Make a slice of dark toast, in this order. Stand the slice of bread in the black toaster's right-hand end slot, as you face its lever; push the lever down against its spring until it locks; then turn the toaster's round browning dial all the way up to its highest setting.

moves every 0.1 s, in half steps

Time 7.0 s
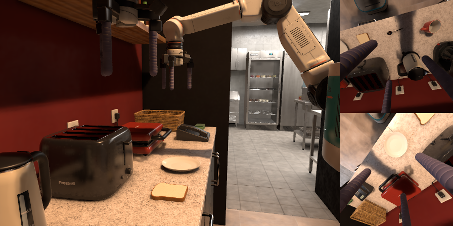C507 R503508519500600500479500402116e599430498 L473495382500600500479500402116e568432350

R503498499500500500460 L503498499500500500460
R506502499500492500460 L506502506500502500460
R509508497498482499460 L507510514500504500460
R519518493497464498460 L514520530500506500460
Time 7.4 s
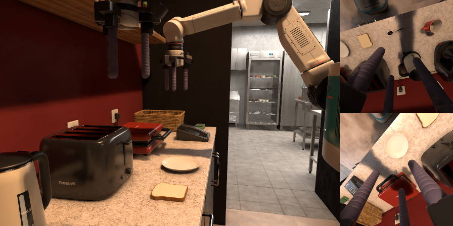C507 R504510518501600499489500401076e600430499 L474497385500600500477500403070e568432351

R527528491495444497478 L519532548500508500460
R533538490493428496500 L524544563500512500472
R534544488491418496500 L526554574500516500500
R533546486489414498500 L527560577500518500500
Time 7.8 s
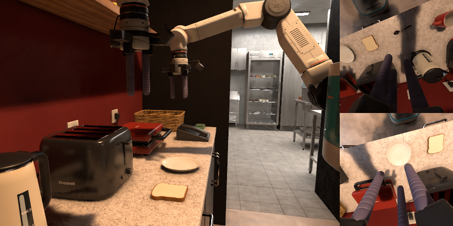C507 R511519516505600495545494411056e603431508 L479508399501600500467500406032e567431355

R531546485488416500500 L524562573502516501500
R531546482486416503500e505522551 L524566570502516501500
R532548480485412505500e505524551 L524570566502516501500e476518530
R529550478486412507500 L526574567502516501500e473520530
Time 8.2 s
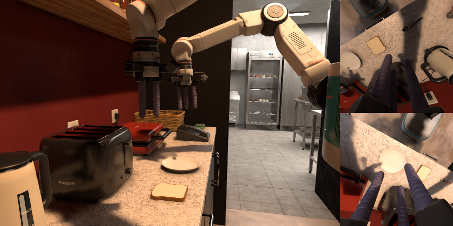C507 R517530512508599489591489460056e606435520 L484524415500600500455500411032e564433362

R527550477484416511500 L524576563502516501500e471524534
R525550476482418512500 L521578559500518500500e469528537
R523552475482418517500 L519578555500518500500
R521552471483418522500 L519582552502516501500
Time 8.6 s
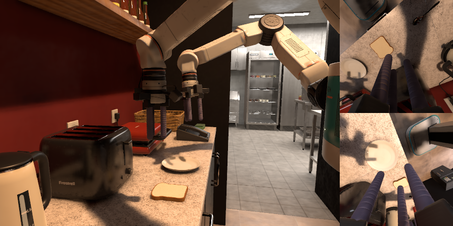C507 R522542507506598481597499524056e609443534 L488542429501600499444500417032e559438370

R521550468484420525500 L519584548502516501500
R520552465483422530500 L518586545502516501500
R517554463483422534500 L516586541502514501500
R516556460486424541500e517560554 L514588538502512501500
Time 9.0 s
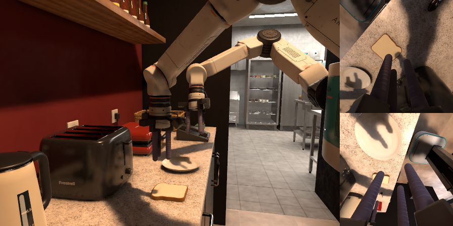C507 R526553500499596471569521569056e613455547 L491559438501600499436500424032e552446379

R515556455487426546500 L513592535502510501500
R514554449489430550500 L514586530502508501500
R512552448493436555500 L510576525e475548531
R513550447494442561500 L508556517e480540523
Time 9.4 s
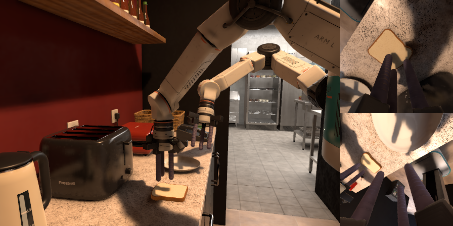C507 R528566490483590459511543590056e619469558 L493579446501600499431500428032e547456387

R511548443497448564500 L506536509e487528516
R511542445499456564500 L503518502e492518509
R511534450501466558500
R508526462502478544500
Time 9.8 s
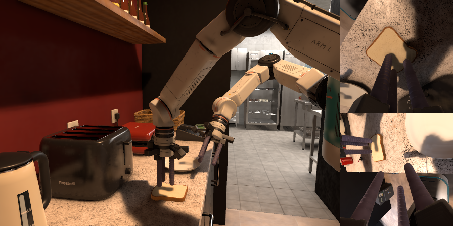C507 R530576478458574447457535583056e624481565 L494584447500600500431500428032e545459389

R506516473502488530500 L501498498
R504510479500492522500e488504497
R505508482501494517500e498526506
R506508483502494516500e509550515
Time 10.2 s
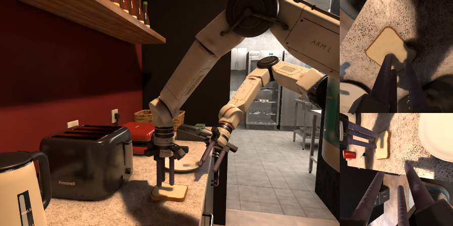C507 R531579473450567445447526580056e624484565 L494585447500600500431500428032e545459390

R505506484502496516500e510552514
R504504491501498513500
R503502492500498507500
hold
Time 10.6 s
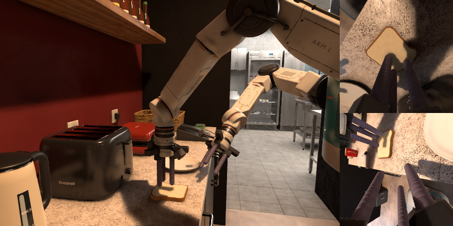C507 R532580472447564444443522579056e627493568 L494584448500600500431500428032e545459390

hold
hold
hold
hold
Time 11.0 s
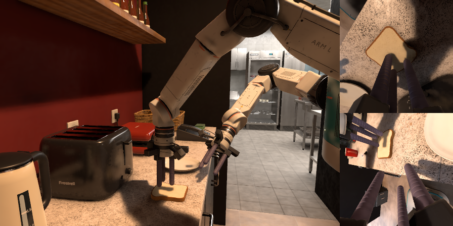C507 R531580472447563444443522579056e627493568 L494584448500600500431500428032e545459389

R502498497
R503496495 L503496495
hold
R503498495
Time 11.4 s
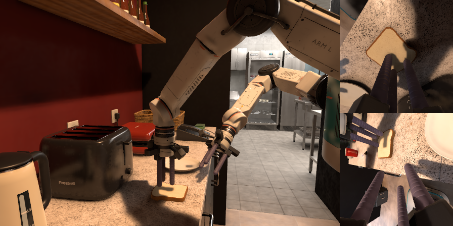C507 R532580472447564444443522579056e627493568 L494584447500600500431500428032e546459389

hold
hold
R502498494501500503500 L501508498
R503500492501498506500 L504520498
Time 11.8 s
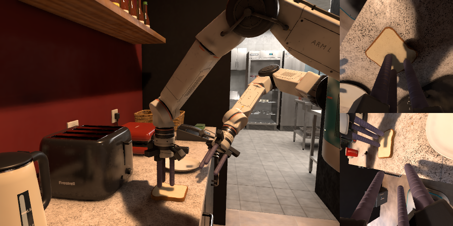C507 R532580471446563444442521579056e627494568 L494586447500600500431500428032e545459390

R504502491502498508500 L506524499
R503504488502498511500 L506522499
R504506486503498514500 L512514496
R504504486502496516500 L524504492
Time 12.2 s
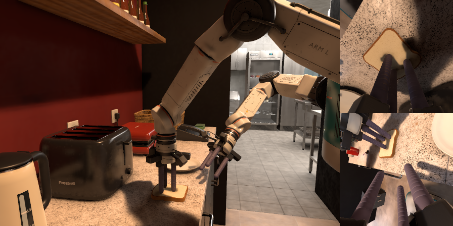C507 R532582469442559444439514578056e630502570 L496590447500600500431500427032e545461391

R505504484502496516500 L541498488500498500500
R505504484502498516500 L552498486500496500500
R505504484502498516500 L556498486500496500500
R504502486502498516500 L557500485500496500500
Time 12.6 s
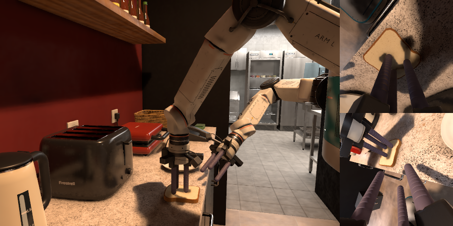C507 R533583466437553443436506577056e632510570 L507590445500600500433500426032e549455391

R504504486502498516500 L557500485
R504504486503498514500 L553498484500498500500
R504502486503500514500 L544498488
R504502486502500516500 L530496491501498498500
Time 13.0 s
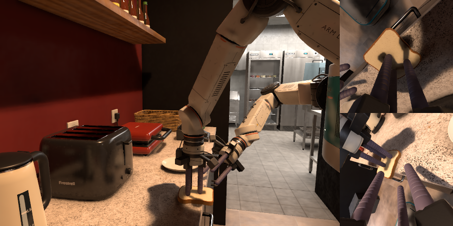C507 R534584463432547444435497576056e633517570 L517590442499600500434499425032e555449393

R505504484502498516500 L514478493
R506504483504498517500 L504458491e505480477
R507502481503500518500 L497440475e509470460
R507502481503500518500 L497430457e514464445
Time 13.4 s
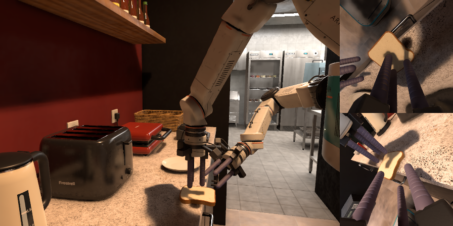C507 R535585460427540444435489575056e634523570 L518582440500600500435500424032e557444387

R507504478504500519500 L495426445e520462436
R507504478505502522500 L495428442e521464438
R508504477504502527500 L494440451498500499500e517474447
R510506473505502529500 L495456463
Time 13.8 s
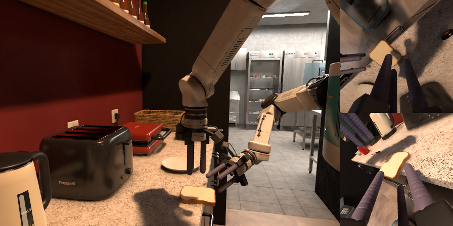C507 R536587455420527446440473575056e634531568 L516565427500600501435500424032e563435373

R511506469507502530500 L497476479
R512504467507504533500
R514504466506504535500
R514504466505504532500e491562473
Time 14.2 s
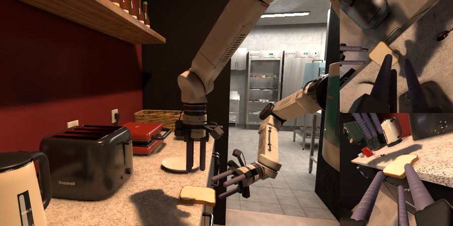C507 R539588448415509449450456575056e631543564 L516564426500600500435500424032e564434371

R513502473505504525500
R510502480503504518500
hold
R503500495
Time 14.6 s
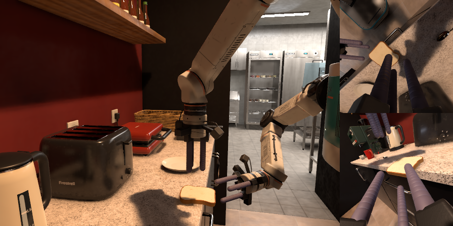C507 R540589445413500451457450575056e630551560 L516564426500600500435500424032e564434371

hold
hold
R490498494 L494490477500500500540
R476498489 L485478453500500500540
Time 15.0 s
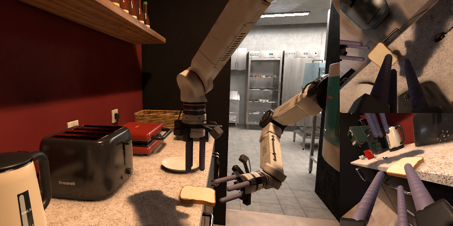C507 R540589445413500451457450575056e629551560 L515563424500600500435500424032e564434369

R466500483 L476468427500500500540
R460502481 L469462408500500500540
R461500480 L467458403500500500540
R467502481 L467458407500500500530
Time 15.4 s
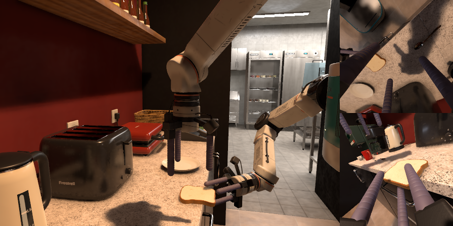C507 R530589440413500450457450575056e622554557 L508554404500600500435500424115e568431354

R478500486 L475466424e505502441
R487500491500502500500 L483476446
R493500496 L491488473
L498496492
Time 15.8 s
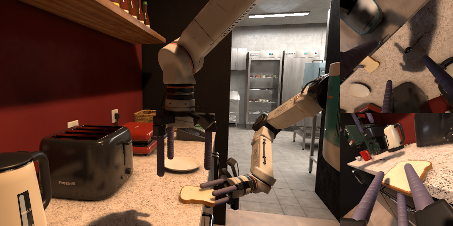C507 R527590438413500451458450576056e619556554 L504550394500600501435500424116e570431344

hold
hold
hold
hold
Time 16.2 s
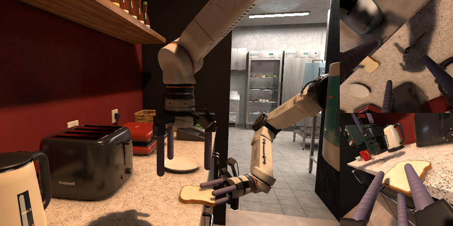C507 R527590439413500451458450576056e619556554 L504550394500600500435500424116e570431344

R503498499
hold
hold
R502498501500500500460
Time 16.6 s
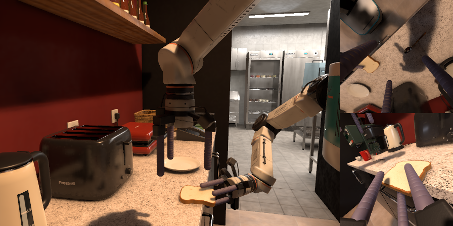C507 R527590439413500451458450576056e619556554 L504550394500600500435500424116e570431344

R502498501500500500460
R501498498502500501460
R501498498502500501464
hold
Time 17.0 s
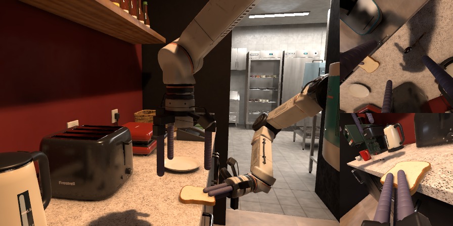C507 R527589439413500451458450575014e619555554 L504550394500600500435500424116e570431344

hold
hold
hold
R497488501497502498500e503502499
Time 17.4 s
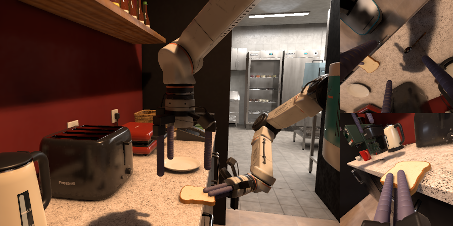C507 R527589439413500451458450576014e619555555 L504550394500600500435500424116e570431344

R491474503493504496500
R482454510488510492500
R470432517482516488500
R458414525473522483500
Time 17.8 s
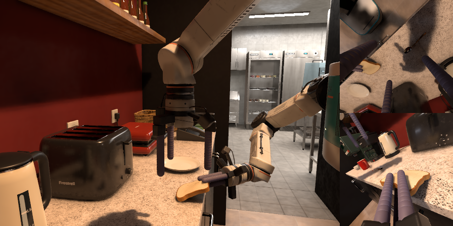C507 R521577442409502460462463585013e617553555 L504550394500600500435500424116e570431344

R449404534467526481500e469482499
R447406537464530479500e462482497
R445412541465530477500e455478492
R442414546465530477500e450472492
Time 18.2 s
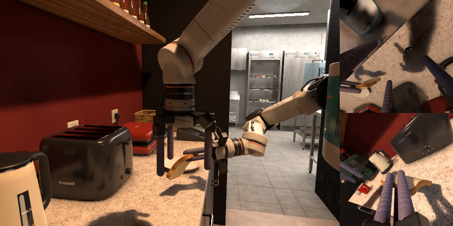C507 R508557451403510479478493597013e610548555 L504550394500600500435500424116e570431344

R440418549463532476500e447472490
R435422553461532475500
R432426554461532475500
R431430555463532476500
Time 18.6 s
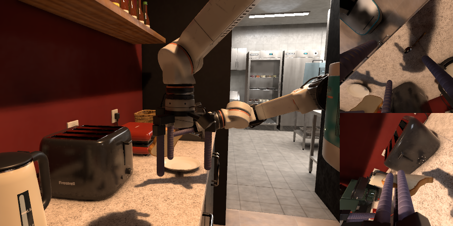C507 R493541463403525497503524597013e598541552 L504550394500600500435500424116e570431345

R431436555465532477500
R428440556465530477500e446470473
R428444553465530477500e447474471
R429452552465530477500
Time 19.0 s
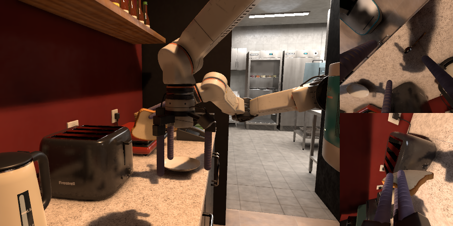C507 R476528475410543510531546583013e586533547 L504550394500600500435500424116e570431344

R430458550466528478500 L503498499
R431462544470526481500
R435468539470524483500
R438474536472522484500
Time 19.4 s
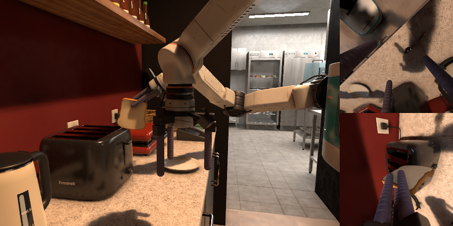C507 R460521485421560513554558562013e576526539 L504550394500600500435500424116e570431344

R440480535476520485500
R443484530480518487500
R443488525482516488500e461484449
R443490525485514493500
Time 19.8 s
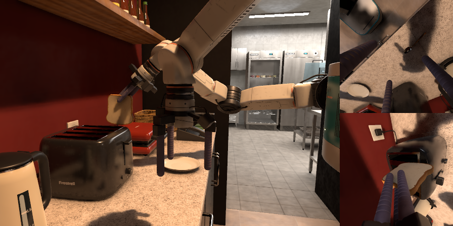C507 R447518491430570513567559544013e567520529 L504550394500600500435500424116e570431344

R443494523489510495500
R441494521495506497500e472468456
R441496521498504499500e473462457
R447498520
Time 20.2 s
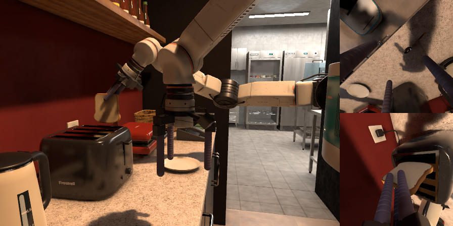C507 R435518495433573512571559538013e561513520 L504550394500600500435500424116e570431344

R457500515
R470500509501500503500
R484498506
R495498504
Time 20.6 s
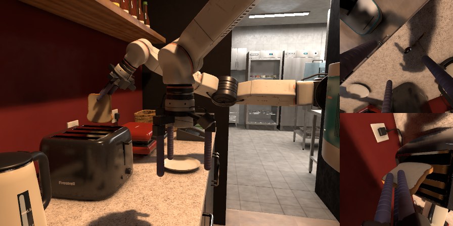C507 R427518497433573512571559537013e558510513 L504550394500600500435500424116e570431344

hold
hold
hold
hold
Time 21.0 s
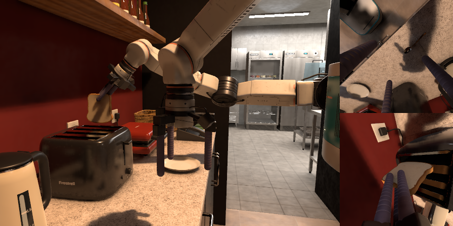C507 R427518497433573512571560537013e558510513 L504550394500600500435500424116e570431344

hold
R503496502
hold
hold
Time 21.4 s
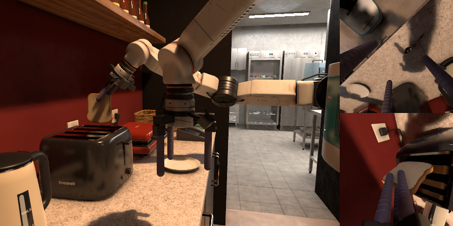C507 R427518497432573512571560538013e558510513 L504550394500600500435500424116e570431344

hold
R504504500
R504510500501498503500e501506506
R504520500500498504500e509514515
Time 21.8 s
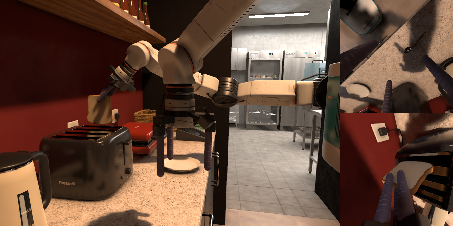C507 R427520497431572512570560538013e558510515 L504550394500600500435500424116e570431344

R507528500500498504500e506522513
R506534502e505524508
R503538499
R503540499
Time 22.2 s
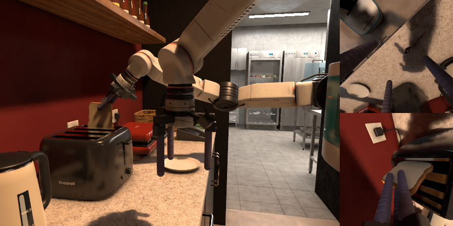C507 R427528497430571511569561539013e560515518 L504550394500600500435500424116e570431344

R503546499
R503544499
R504540500
R504526500
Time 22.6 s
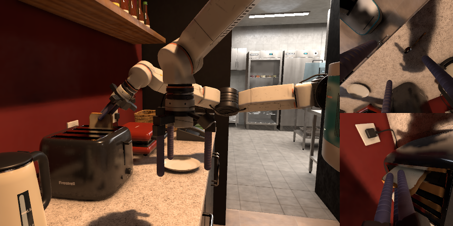C507 R427538497431571511569561539013e561521519 L504550394500600500435500424116e570431344

R503514499
hold
R503498499
hold
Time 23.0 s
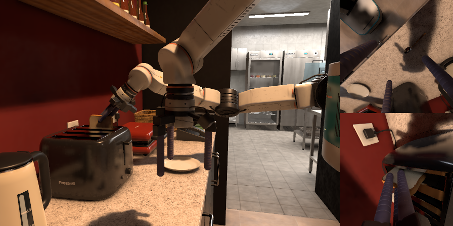C507 R427540497430571511569561539013e562522519 L504550394500600500435500424116e570431344

hold
R504496500500500500523
R504494500
R507490500
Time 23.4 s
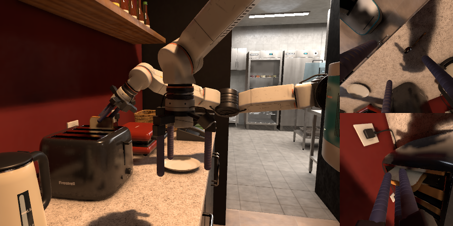C507 R427539497431571511569561539023e562522519 L504550394500600500435500424116e570431344

R514484497
R529468495
R545454493
R557452485502498501500
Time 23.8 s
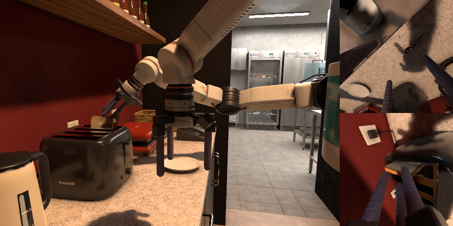C507 R434532496430571511568562539036e564520524 L504550394500600500435500424116e570431344

R562462474502494501500
R563488455502488504500
R561516439504484505500e524536525
R562532430505482508500e523546520
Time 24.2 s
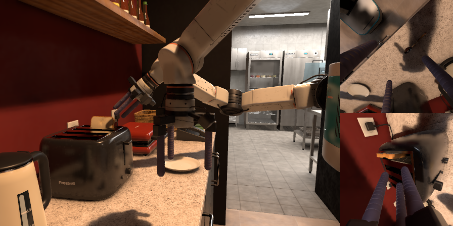C507 R448531485426567506562563547036e570523532 L504550394500600500435500424116e570431344

R559536426506480509500e524544518
R558540428506480509500e523544512
R553544432506482506500
R542556439504482505500
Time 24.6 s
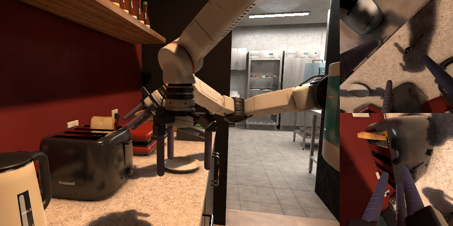C507 R460540470422562499550564558036e575532536 L504550394500600500435500424116e570431344

R528566449504484505500
R517556466502490504500
R511538479501494503500
R508520488
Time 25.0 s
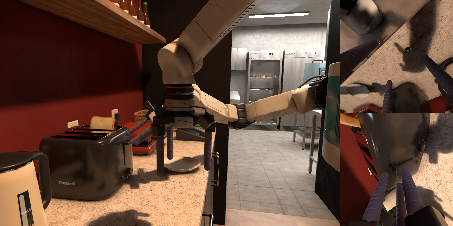C507 R463551464421560494545565562036e578540536 L504550394500600500435500424116e570431344

hold
hold
hold
R502504501
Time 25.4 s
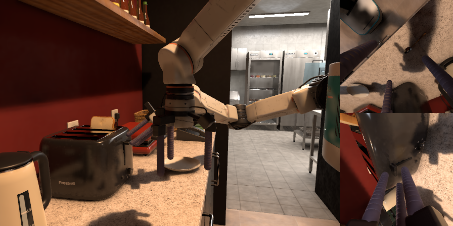C507 R463552463421560494544565562036e578540536 L504550394500600500435500424116e570431344

R502514501
R503530499
R503540499
R503548499
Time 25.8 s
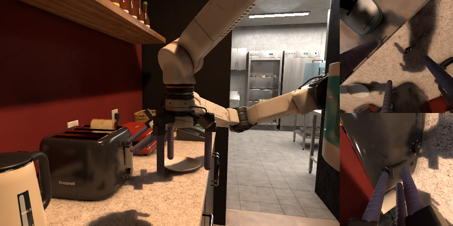C507 R463558463421560494544565562036e580543536 L504550394500600500435500424116e570431344

R502550501
R502552501e513534491
R502552501
R503544499
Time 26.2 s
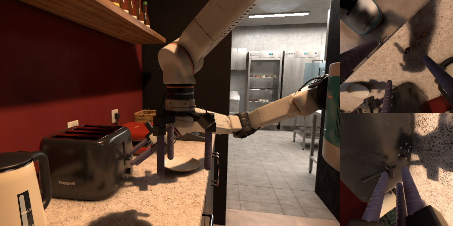C507 R463571463421560494544565562036e583550535 L504550394500600500435500424116e570431344

R506528499
R519508500
R535498501
R543504507
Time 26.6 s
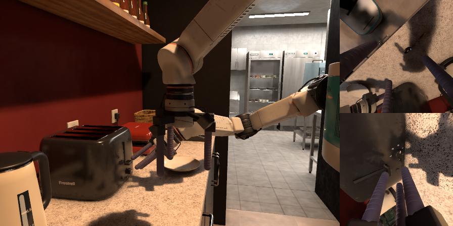C507 R468574463420560494544565562036e586551537 L504550394500600500435500424116e570431344

R543518511
R534528514
R522528514
R509516508
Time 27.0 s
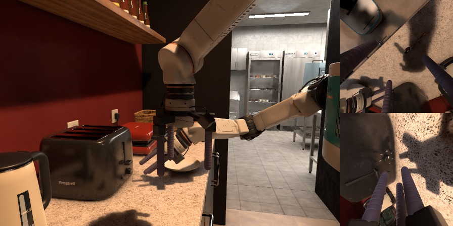C507 R474580467421560494544565562036e592554541 L504550394500600500435500424116e570431344

R503504502
hold
hold
R484502499502500501479
